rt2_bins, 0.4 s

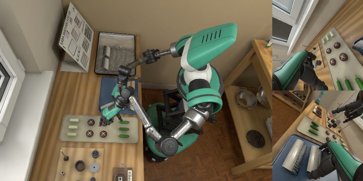R 504 71 27, 1 0 -100, 28 96 1, 58, tips 15 -3 125, 15 96 126, 6 44 69, -10 40 61, -21 40 55. L 560 273 151, -13 33 -93, -96 -26 4, 71, tips 15 12 123, 15 -105 124, 6 -44 74, -10 -40 66, -22 -39 59. Base. Camera 559 724 1191, -12 -53 -84, -99 3 12

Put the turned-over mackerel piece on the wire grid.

0 131 101 169 128 128 128 140 127 129 128 128 128 128 128 128 125 128 128 127 127 129 126 128 128 128 128 128 128 65 128 128 128 128 128 128 128 128 128 128 128 128 128 128 128 128 128 128
